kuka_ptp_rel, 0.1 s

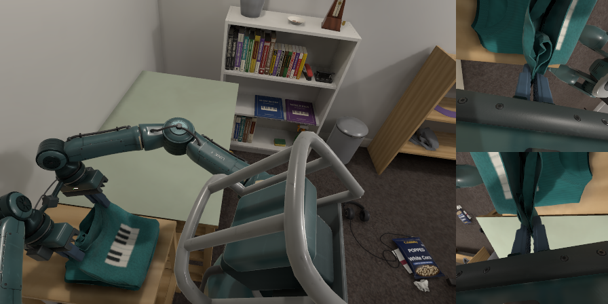R joints 104 18 -102 58 114 -108 -61, 521 -146 162, -33 -7 -94, 92 19 -33, 6. L joints 98 5 -91 55 115 -103 -25, 494 6 159, -33 -7 -94, -92 -19 34, 7. Torso joints 229. Base. Camera 115 175 826, 12 -70 -71, -96 -26 9

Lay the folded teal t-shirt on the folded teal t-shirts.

R: PTP_REL {A1 -0.07, A2 -0.15, A3 0.00, A4 -0.41, A5 -0.10, A6 -0.08, A7 -0.26}
R: GRIP(4.2)
L: PTP_REL {A1 -0.07, A2 -0.08, A3 -0.01, A4 -0.12, A5 -0.05, A6 0.04, A7 -0.06}
L: GRIP(4.4)
